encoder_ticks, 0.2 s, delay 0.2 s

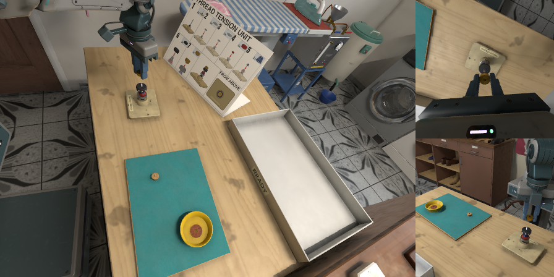R joints 0 43 48 77 -33 73 -165, 582 271 155, 1 -1 -100, -56 83 -1, 23. Torso joints 436. Camera 562 -274 598, 32 50 -81, 94 -24 23
2052,2537,2594,2928,1678,2884,169,23,436

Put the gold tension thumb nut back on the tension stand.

2050,2556,2582,2951,1664,2846,179,13,436
